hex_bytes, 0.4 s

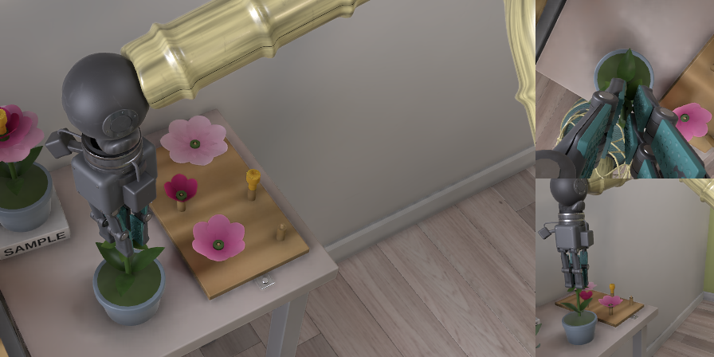R -120 791 556, 0 100 0, 65 0 76, 12. Camera 951, 6 77 63, 100 -7 0

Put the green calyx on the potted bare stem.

80180087F800800800ECA
